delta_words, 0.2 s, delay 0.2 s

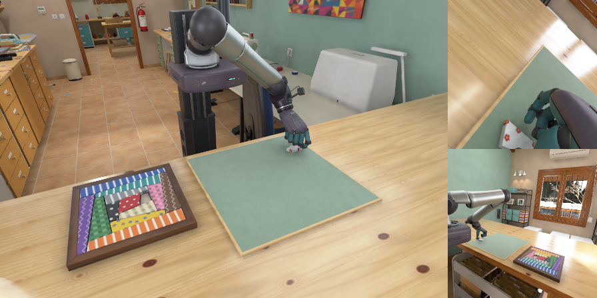R 251 511 862, 0 100 0, 51 0 -86, 21, tips 17 22 106, 17 72 107, 6 43 74, -10 40 66, -22 39 59. Base. Camera 536, -2 51 86, 100 3 0

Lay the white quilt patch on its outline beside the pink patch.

R down 12 ccw 1 open 1t500500500i500500500m500500500r500500500l500500499 B500500500
